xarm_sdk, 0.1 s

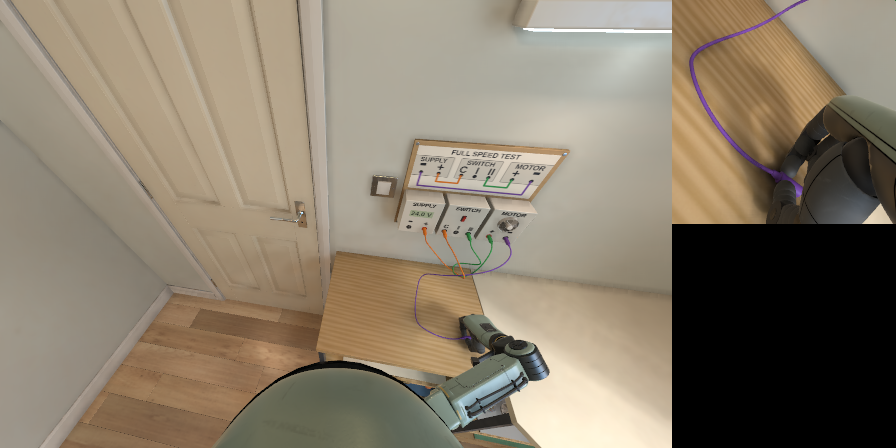R 402 -460 -2, 1 -9 -100, 100 4 1, 0, tips 22 45 128, 24 69 130, 8 52 80, -14 49 72. Base. Camera 111 2 854, 71 1 -70, 2 -100 0
arm.set_servo_cartesian([402.3, -459.6, -2.1, 179.7, 5.1, 92.4])
arm.set_gripper_position(0)
arm.move_thumb(22.1, 44.6, 127.7)
arm.move_index(24.4, 68.8, 129.9)
arm.move_middle(8.4, 52.2, 79.6)
arm.move_ring(-13.5, 49.3, 71.5)
base.move(0.0, 0.0, 0.0)

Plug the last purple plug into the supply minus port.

arm.set_servo_cartesian([401.2, -458.7, 4.7, 179.8, 5.1, 92.5])
arm.move_thumb(23.4, 51.6, 124.7)
arm.move_index(25.5, 59.8, 125.8)
arm.move_middle(8.4, 52.1, 77.9)
arm.move_ring(-13.5, 49.9, 69.9)
